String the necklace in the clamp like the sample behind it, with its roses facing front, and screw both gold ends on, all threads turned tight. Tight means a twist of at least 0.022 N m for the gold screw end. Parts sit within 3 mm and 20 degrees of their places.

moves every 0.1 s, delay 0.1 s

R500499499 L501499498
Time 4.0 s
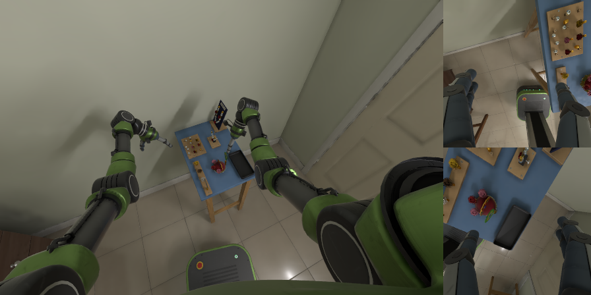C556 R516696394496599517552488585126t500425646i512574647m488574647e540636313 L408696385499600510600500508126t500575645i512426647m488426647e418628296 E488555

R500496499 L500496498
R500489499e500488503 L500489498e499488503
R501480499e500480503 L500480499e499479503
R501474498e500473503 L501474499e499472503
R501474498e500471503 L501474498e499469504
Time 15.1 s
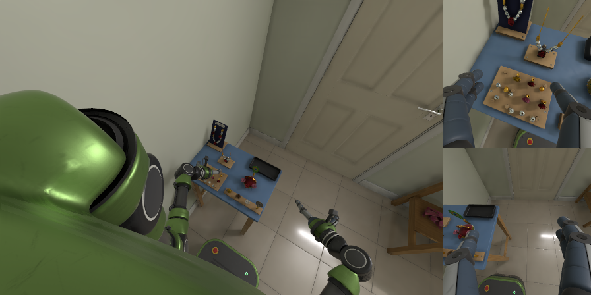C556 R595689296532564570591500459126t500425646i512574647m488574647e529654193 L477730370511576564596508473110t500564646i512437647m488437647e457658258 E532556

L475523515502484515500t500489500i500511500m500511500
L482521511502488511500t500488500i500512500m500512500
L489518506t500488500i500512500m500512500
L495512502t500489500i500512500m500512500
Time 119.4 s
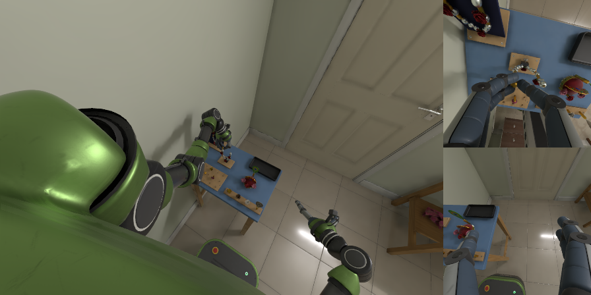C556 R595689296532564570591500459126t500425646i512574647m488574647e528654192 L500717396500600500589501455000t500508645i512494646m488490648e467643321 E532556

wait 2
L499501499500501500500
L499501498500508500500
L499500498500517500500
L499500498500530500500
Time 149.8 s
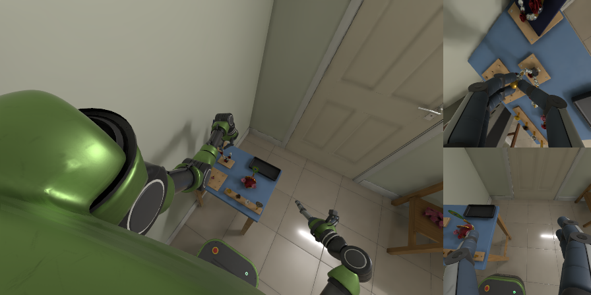C556 R594689296532564570591500459126t500425646i512574647m488574647e528654192 L500719397469595495594531515001t500509645i512491646m488491646e472645316 E532556

L498499495500559500500
L498499495500562500500
L497499495500564500500
L496499495499564500500
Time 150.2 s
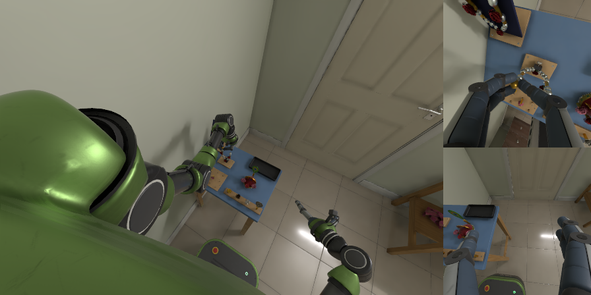C556 R594689296532564570591500459126t500425646i512574647m488574647e528654192 L499719396472595514585532457001t500510645i512491646m488491646e472646315 E532556

L496499496499561500500
L496500497499556500500
L496500498499547500500
L497499498500537500500
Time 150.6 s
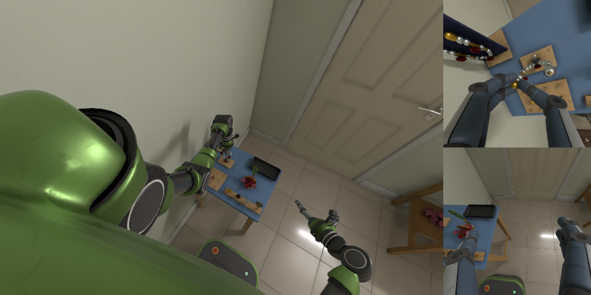C556 R594689296532564570591500459126t500425646i512574647m488574647e528654192 L499719395487595529538531413001t500509645i512491646m488491646e471647314 E532556

L497499499500526500500
hold
L499499499
L499499499500502501500
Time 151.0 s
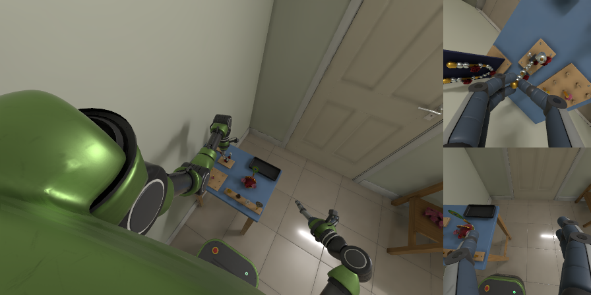C556 R595689296532564570591500459126t500425646i512574647m488574647e528654192 L498719395498595531506531405001t500509645i512491646m488491646e471647314 E532556

Lt500497499i500502499m500503499
hold
L499499499500501500500t500495498i500503499m500504499
L499499499500508500500t500494497i500505498m500505498
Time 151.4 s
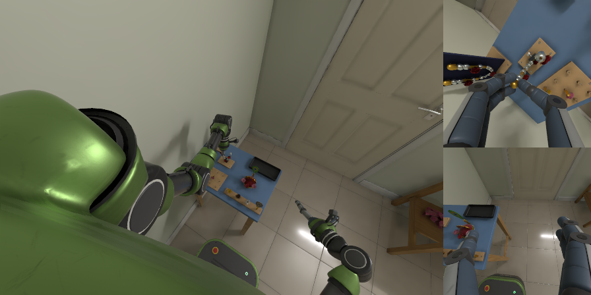C556 R594689296532564570591500459126t500425646i512574647m488574647e528654192 L498719395498595531504531405001t500510645i512491646m488491646e471647314 E532556

L498499499500517500500t500494498i500504499
L497499500500529500500t500495499m500503499
L496499500500540500500
L496499501500551500500t500495498
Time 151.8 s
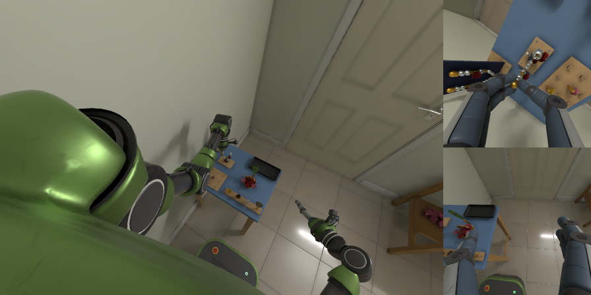C556 R594689296532564570591500459126t500425646i512574647m488574647e528654192 L498719395503595531489531406001t500509645i512491646m488492646e471647314 E532556

L495500502500560500500t500494497i500504498m500504498
L496500503500565500500t500493497m500505498
L496500504500568500500t500493497i500505498
L497499504500568501500
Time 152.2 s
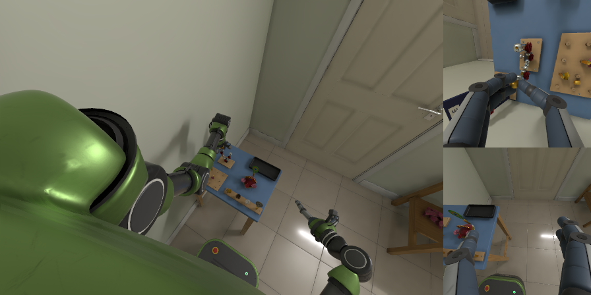C556 R595689296532564570591500459126t500425646i512574647m488574647e528654192 L497719396521595524436531430001t500509645i512491646m488492646e470647314 E532556

L498499505500568501500
L499499504500563501500
L500499504500556501500
L500499502501545501500
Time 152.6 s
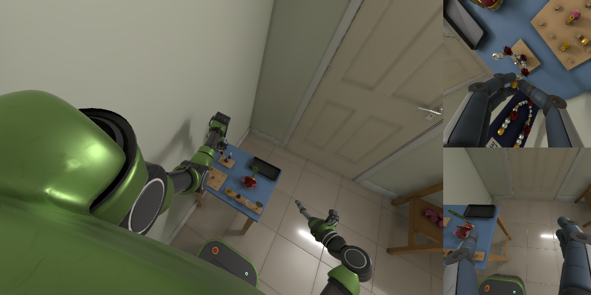C556 R595689296532564570591500459126t500425646i512574647m488574647e529654192 L497719397531595502405531492000t500509645i512490647m488495645e471646315 E532556

L501499502501534500500
L501499501501522500500
hold
hold
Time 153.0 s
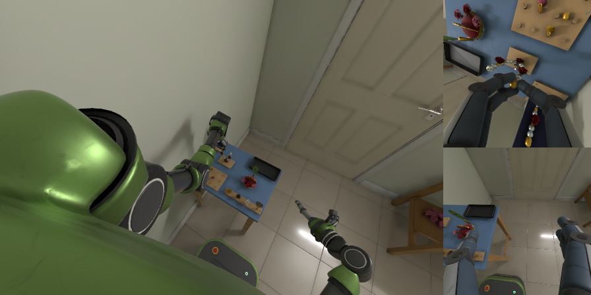C556 R595689296532564570591500459126t500425646i512574647m488574647e529654192 L497719397529595489411531533000t500508645i512489647m488497644e471645316 E532556

hold
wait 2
Lt500495498i500506497m500499500
Lt500502499i500501498m500494501
Lt500508500i500495499m500488502
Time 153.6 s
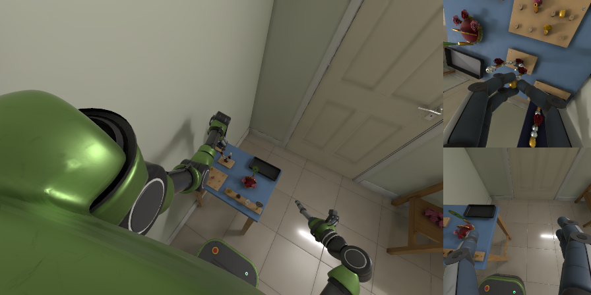C556 R595689296532564570591500459126t500425646i512574647m488574647e529654192 L497719397528595489412530537000t500508645i512489647m488497644e471645316 E532556

Lt500510501i500494500m500486503
Lt500509501i500494500m500485503
Lt500505501i500495500m500490502
Li500498500m500497500
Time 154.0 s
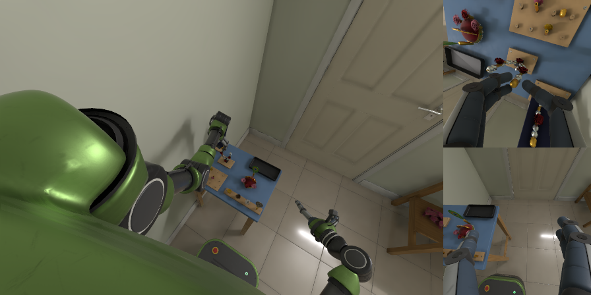C556 R595689296532564570591500459126t500425646i512574647m488574647e528654192 L497719397528595489412530537017t500518645i512483647m488483647e471645316 E532556

hold
Li500501500m500502500
Lm500501500
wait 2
L499493498501499499500
L497489496503497498500i500499500
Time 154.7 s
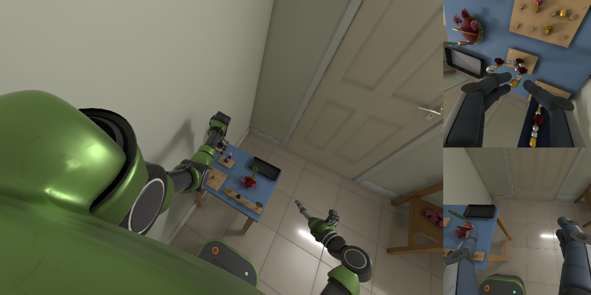C556 R595689296532564570591500459126t500425646i512574647m488574647e528654192 L497719397528595489412530537019t500519646i512483646m488482647e471645316 E532556

L495489493508491496500
L492492490513484492500
L490496487518474488500
L488499485520466484500
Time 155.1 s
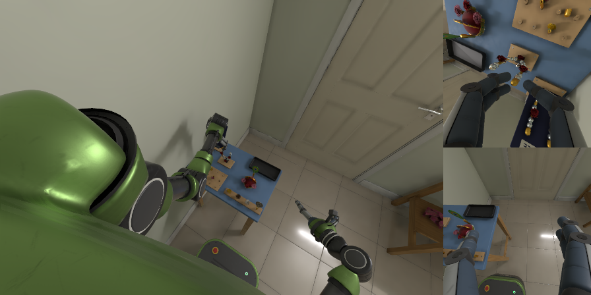C556 R594689296532564570591500459126t500425646i512574647m488574647e528654192 L495716396534594502410532530020t500519646i512482646m488482647e468649309 E532556

L487501484520460482500
L487502484518457480500
L487503484516455479500
L487503484514455478500
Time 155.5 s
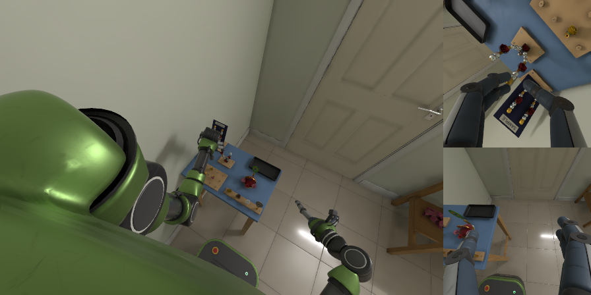C556 R595689296532564570591500459126t500425646i512574647m488574647e529654192 L492717392543582539412547498020t500519646i512482646m488482647e462656290 E532556

L487505484512454477500
L487506484510454477500
L487507484508454476500
L487507485507454476500
